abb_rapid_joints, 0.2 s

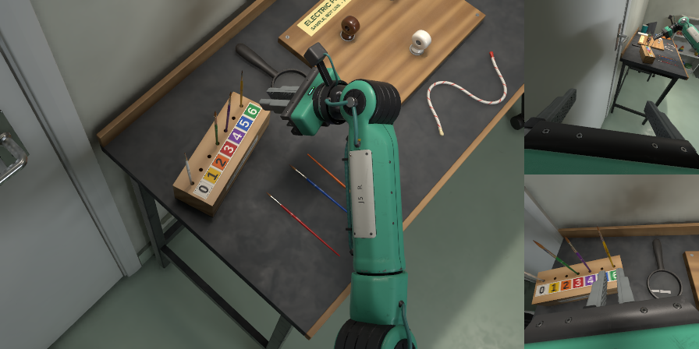R joints -29 53 66 84 -88 80 -50, 370 -797 140, 76 16 -63, 21 -98 0, 16. L joints 25 7 4 132 -104 101 -23, 471 102 254, 25 -90 -35, -97 -26 -3, 110. Torso joints 604. Camera 48 -333 1083, 23 -34 -91, -74 -67 6
T_ROB_R: MoveAbsJ [-28.9,53.1,66.0,84.0,-88.1,80.4,-49.9], vmax, fine, tool0;
T_ROB_R: g_MoveTo 15.7;
T_ROB_L: MoveAbsJ [25.1,7.4,3.7,132.1,-103.9,101.0,-23.3], vmax, fine, tool0;
T_ROB_L: g_MoveTo 110.0;
Set_torso [604.2];

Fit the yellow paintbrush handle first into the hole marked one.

T_ROB_R: MoveAbsJ [-28.7,53.2,65.3,84.0,-88.2,79.9,-49.9], vmax, fine, tool0;
